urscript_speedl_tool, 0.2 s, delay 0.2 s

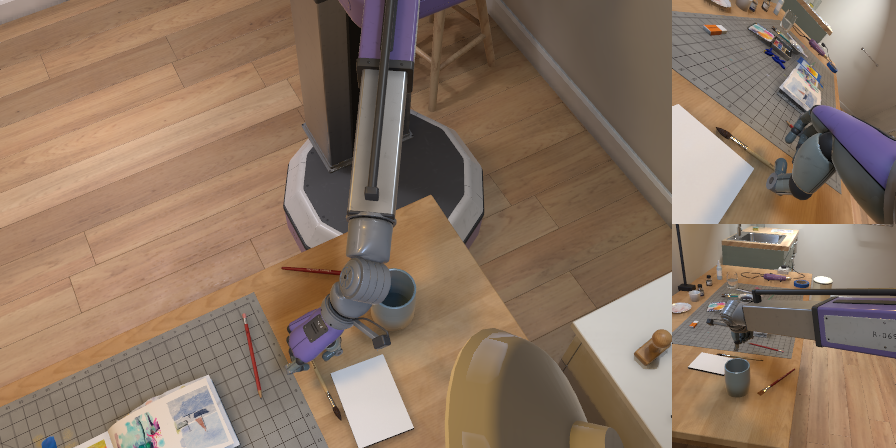R -93 1279 462, 0 100 0, -90 0 -44, 10, tips 17 27 104, 17 68 105, 6 36 87, -9 31 78, -19 32 71. Camera 1337, -4 86 51, 100 4 0

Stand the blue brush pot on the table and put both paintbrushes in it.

speedl(in_tool([0.002, 0.011, 0.104, -0.01, -0.03, -0.21]), a=5)
rq_move(232)
set_thumb([-0.001, -0.007, 0.007])
set_index([-0.003, 0.015, 0.007])
set_middle([0.001, 0.004, 0.009])
set_ring([0.000, 0.002, 0.005])
set_little([0.000, 0.000, 0.000])
